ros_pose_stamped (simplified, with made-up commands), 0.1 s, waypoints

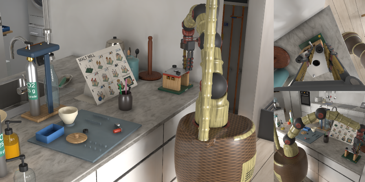R 501 -560 144, -1 0 -100, -91 42 1, 36. Base. Camera -794 1714 990, 56 -75 -36, -80 -60 0
pose: {position: {x: 0.5009, y: -0.5601, z: 0.1442}, orientation: {x: 0.537, y: -0.844, z: -0.003, w: 0.001}}
gripper: {position: 0.0359}
base: {forward: 0.0000, left: 0.0000, turn_left: 0.000}

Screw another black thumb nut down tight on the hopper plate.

pose: {position: {x: 0.5013, y: -0.5604, z: 0.1444}, orientation: {x: 0.737, y: -0.676, z: 0.001, w: 0.002}}
gripper: {position: 0.0200}
base: {forward: 0.0000, left: 0.0001, turn_left: 0.001}
